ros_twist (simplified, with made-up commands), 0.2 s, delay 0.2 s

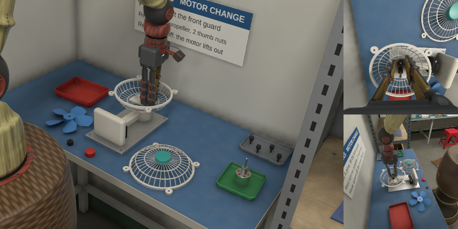R 586 91 895, -1 0 -100, -96 -28 1, 26. Base. Camera -216 -705 1565, 63 56 -54, 70 -71 9

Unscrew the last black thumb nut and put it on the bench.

twist: {linear: {x: 0.000, y: 0.002, z: -0.001}, angular: {x: 0.00, y: 0.00, z: 0.00}}
gripper: {position: 0.000}
cmd_vel: {linear: {x: 0.000, y: 0.000}, angular: {z: 0.00}}
